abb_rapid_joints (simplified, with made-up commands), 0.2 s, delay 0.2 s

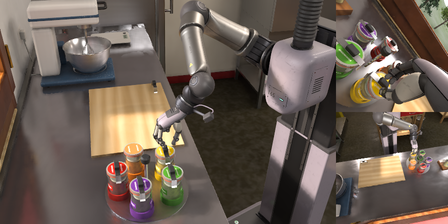R joints 126 23 55 106 -101 -68 102, 525 -31 1002, 0 0 -100, 94 -34 0, 17, tips 13 24 105, 20 54 106, 6 54 105, -8 34 55. Torso joints 768. Base. Camera 964 690 1658, -44 -72 -55, -85 52 0
MoveAbsJ [126.3,23.0,54.9,105.8,-100.8,-68.3,102.2], v10, fine, tool0;
g_MoveTo 17.1;
Set_thumb [12.8,24.4,104.5];
Set_index [19.7,54.2,105.5];
Set_middle [5.5,53.9,105.3];
Set_ring [-8.2,33.9,54.8];
Set_torso [768.3];
Set_base [0.0,0.0,0.0];

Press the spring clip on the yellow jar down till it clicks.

MoveAbsJ [124.5,21.6,53.4,106.1,-102.9,-66.9,105.1], v40, fine, tool0;
g_MoveTo 17.3;
Set_thumb [12.9,24.2,104.6];
Set_index [19.6,54.1,105.5];
Set_middle [5.6,54.4,105.2];
Set_ring [-8.2,33.9,55.6];
Set_base [0.1,0.0,0.0];
